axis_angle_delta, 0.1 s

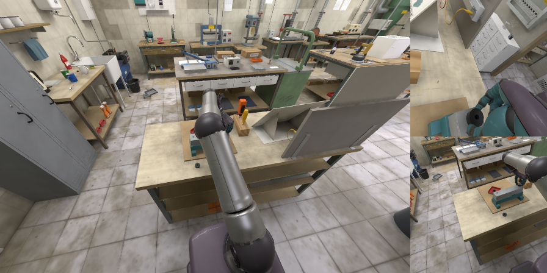R 621 -106 151, 1 0 -100, -68 -73 -1, 15, tips 15 25 124, 15 65 125, 7 45 63, -10 43 56, -22 42 51. Base. Camera 25 138 709, 71 -14 -69, -19 -98 0

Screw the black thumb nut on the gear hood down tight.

position: -0.1 0.2 0.0; rotation: 0.02 0.12 -0.99 4.5; gripper: 0.0; thumb: 0.1 0.6 -0.1; index: 0.1 -0.5 -0.1; middle: 0.0 0.0 0.0; ring: 0.0 0.0 0.0; little: 0.0 0.0 0.0
base: 0.0 0.0 0.0
